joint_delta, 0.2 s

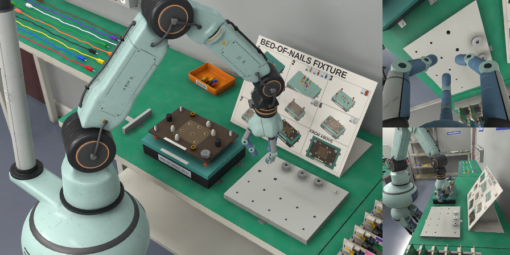R joints 31 26 109 6 39 24, 385 -243 924, 0 0 -100, 50 -87 0, 36, tips 0 -26 146, 22 13 147, -22 13 146. Torso joints 281. Base. Camera -673 -949 2081, 56 52 -64, 65 -76 -5

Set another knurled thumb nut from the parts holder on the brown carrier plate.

R532584377499540202500t500500500i500500500m501501500 B500500500
